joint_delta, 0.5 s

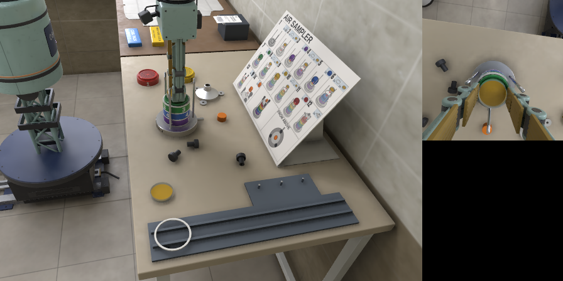R joints 49 43 102 0 36 -49, 548 -588 134, 0 0 -100, -1 100 0, 54. Torso joints 151. Base. Camera 430 -1360 632, 22 72 -66, 97 -23 7

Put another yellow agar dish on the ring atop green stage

R500505500500496500496 B500500500
